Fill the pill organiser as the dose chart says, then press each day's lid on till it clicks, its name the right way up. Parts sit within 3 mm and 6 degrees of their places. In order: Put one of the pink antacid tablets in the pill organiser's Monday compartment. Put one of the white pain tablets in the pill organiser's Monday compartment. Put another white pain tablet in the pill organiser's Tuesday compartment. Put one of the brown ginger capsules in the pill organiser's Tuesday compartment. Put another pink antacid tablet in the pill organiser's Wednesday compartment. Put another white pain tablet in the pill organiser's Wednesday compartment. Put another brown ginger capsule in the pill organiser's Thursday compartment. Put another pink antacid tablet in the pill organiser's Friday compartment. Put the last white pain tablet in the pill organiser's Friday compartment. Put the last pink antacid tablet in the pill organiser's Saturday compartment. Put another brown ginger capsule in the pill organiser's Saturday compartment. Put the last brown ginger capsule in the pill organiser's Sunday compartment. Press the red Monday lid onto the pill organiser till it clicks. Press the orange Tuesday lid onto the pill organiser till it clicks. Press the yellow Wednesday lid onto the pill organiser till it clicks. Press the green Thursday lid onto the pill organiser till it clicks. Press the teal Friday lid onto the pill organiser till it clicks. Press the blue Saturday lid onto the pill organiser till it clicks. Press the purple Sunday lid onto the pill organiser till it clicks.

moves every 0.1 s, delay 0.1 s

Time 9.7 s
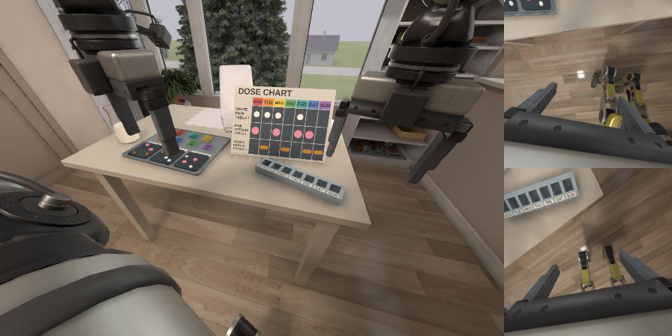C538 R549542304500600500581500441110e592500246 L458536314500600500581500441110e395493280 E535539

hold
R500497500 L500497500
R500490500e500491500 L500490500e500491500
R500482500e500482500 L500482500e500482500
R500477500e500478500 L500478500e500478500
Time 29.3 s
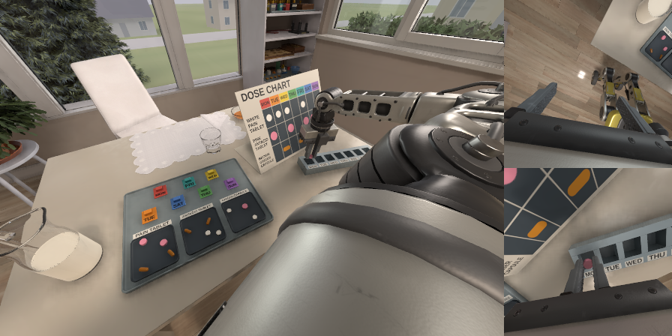C545 R559609368500600499599500514017e598535311 L409534198500600500568500573110e435490132 E452546

R500506501
hold
hold
hold
R496501498501500501500
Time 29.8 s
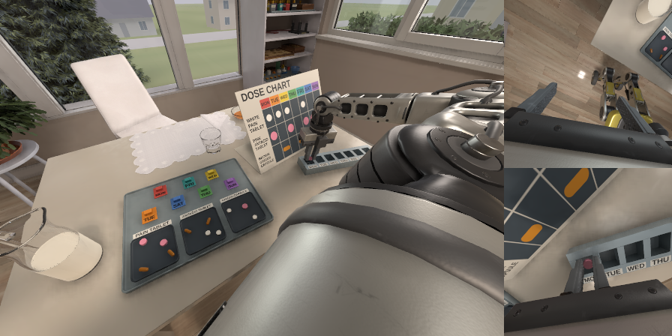C545 R559610369500600499599500514017e598535312 L409534198500600500568500573110e435490132 E452546

R492501497501500501508
R495501498
hold
hold
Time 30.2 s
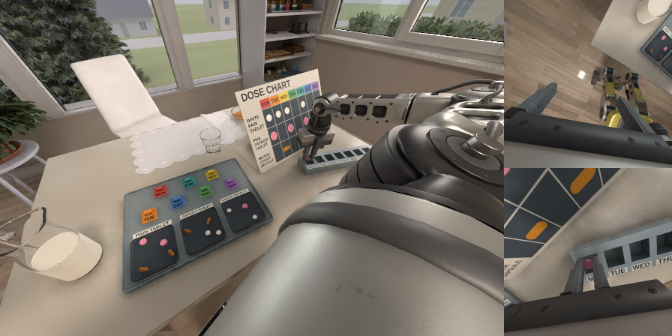C545 R557611368499600500599501514017e598535312 L409534198500600500568500573110e435490132 E452546

hold
hold
R499499499
R496494496500499500500
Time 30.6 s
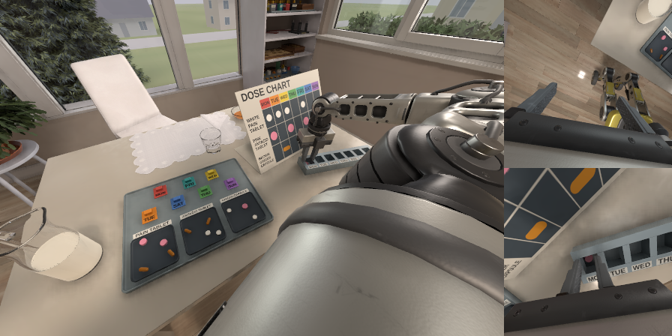C545 R556611368499600500599501514025e598535312 L409534198500600500568500573110e435490132 E452546

R492490491
R483489481500497500500
R474491471500494500500e503502495
R469494465500494500500e501502498
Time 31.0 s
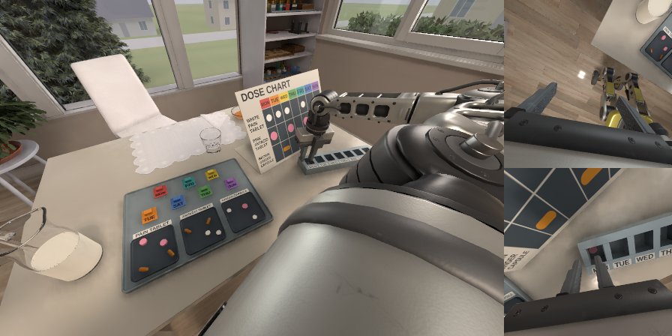C545 R550607362499600501598501518025e599535310 L409534198500600500568500573110e435490132 E452546

R467496464500494500500e499500502
R467498463500493500500e496499506
R467499463499493500500e493498511
R466499463499493500500e489498516
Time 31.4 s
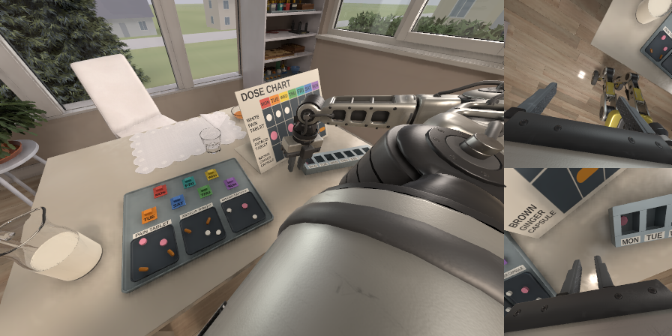C545 R536605346500600501596500528025e597534313 L409533198500600500568500573110e435490132 E452546

R466500463500493500500
R467501464500494500500
R467502463499494500500
R467503463499493501500
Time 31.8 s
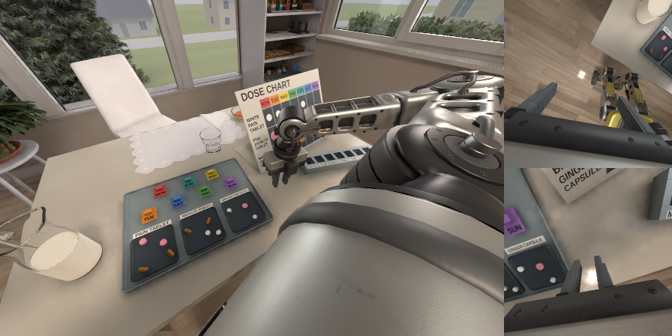C545 R520605330500600501593500537025e588532324 L409533198500600500568500573110e435490132 E452546

R467505464500493501500
R470507467500495500500
R476510473499496500500e456498525
R485513484e470499515
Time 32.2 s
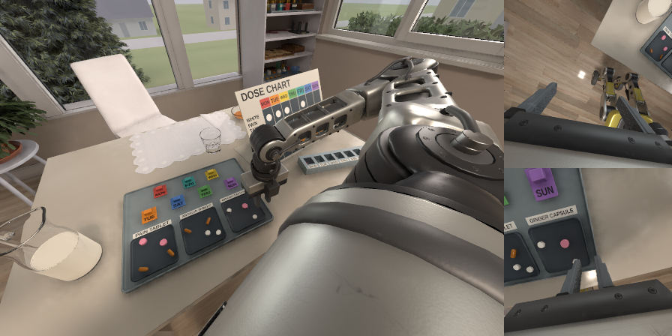C545 R506608314500600501589500546025e569531338 L409533198500600500568500573110e435490132 E452546

R494513494
R498510498
R499505500
hold
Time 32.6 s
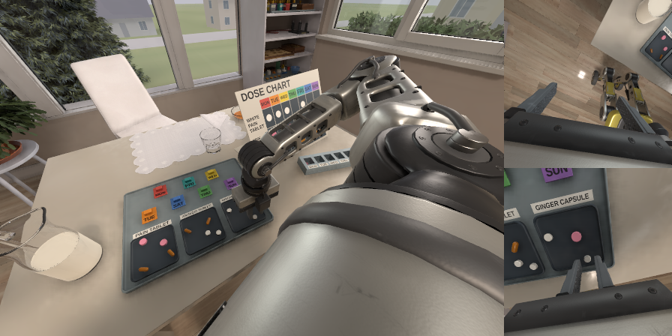C545 R503613311500600500588500547025e564531340 L409534198500600500568500573110e435490132 E452546

R501500500
hold
hold
R500504500
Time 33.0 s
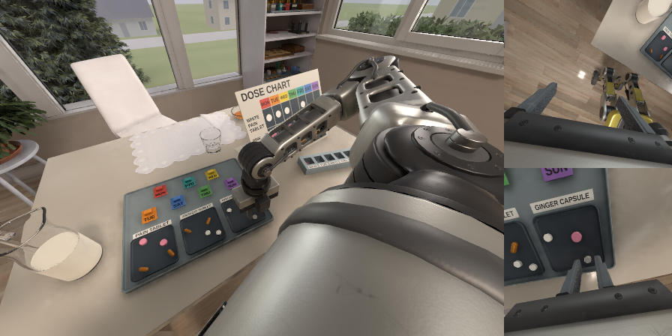C545 R503613312499600500589500547025e565531340 L409534198500600500568500573110e435490132 E452546

R500508501
R500509501
R500508500500500499497
R500505500
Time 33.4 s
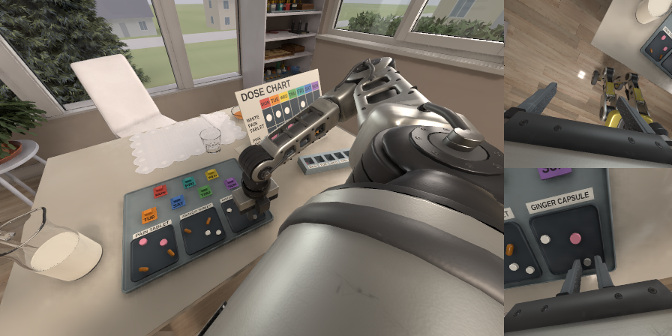C545 R504616312500600500589500546023e563533340 L409534198500600500568500573110e435490132 E452546

R500503500500499500497
hold
R500500500500500500497
R500500500
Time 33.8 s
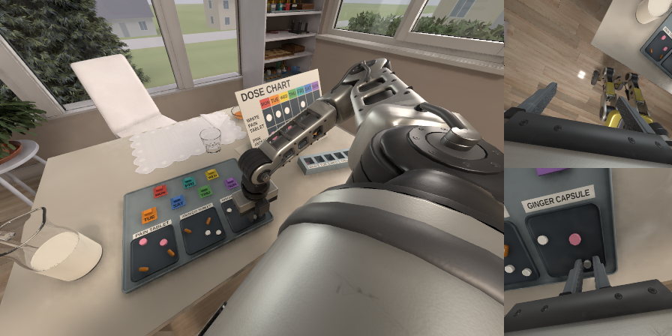C545 R504617312500600500588500547016e563533341 L409534198500600500568500573110e435490132 E452546

R500500500501500500497
hold
R500500500500500500497
R500499500
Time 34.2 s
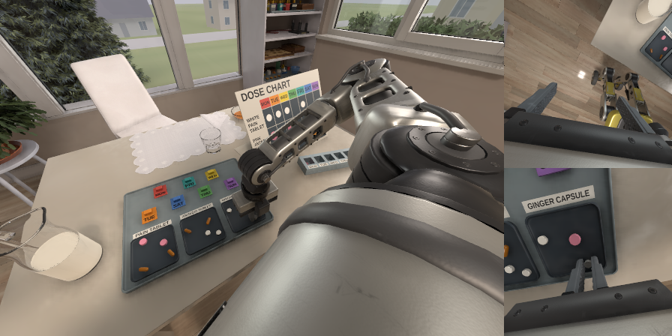C545 R504617312500600501588499547013e562533341 L409534198500600500568500573110e435490132 E452546

R501491501499502501500
R503482503499506501500
R510479509499511500500
R516480516500516500500
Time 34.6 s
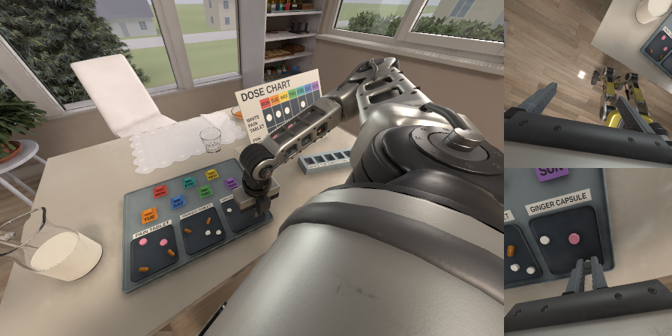C545 R505612313499600500591501541013e570531338 L409534198500600500568500573110e435490132 E452546

R521484521500518500500
R523489523500519500500
R524493523500519499500
R524495524500518499500
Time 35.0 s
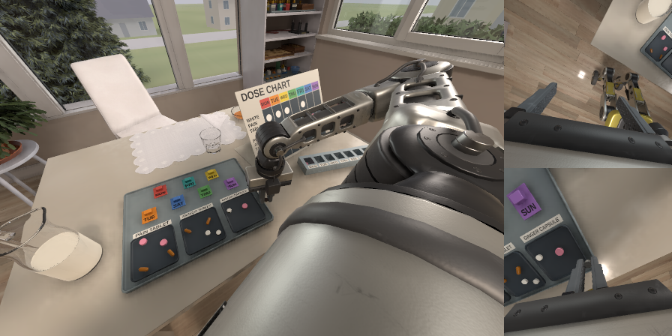C545 R514605322499600500599501514013e586531326 L409534198500600500568500573110e435490132 E452546

R524496524500518500500
R524497524500519500500e521507476
R524498524501519500500
R524499524501518500500
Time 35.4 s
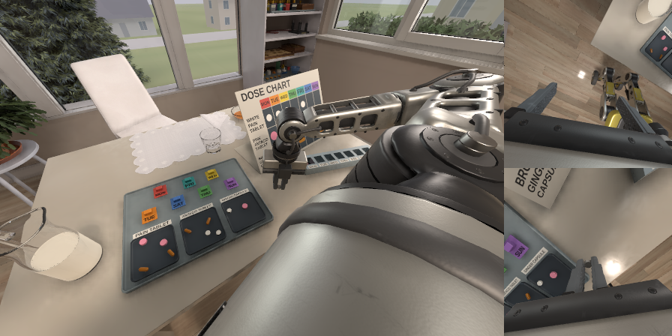C545 R525604332499600499599501485013e595534316 L409533198500600500568500573110e435490132 E452546

R525500524500518499500
R524501524500518499500
R524501524500518500500e507504488
R524501524500519500500e506507489
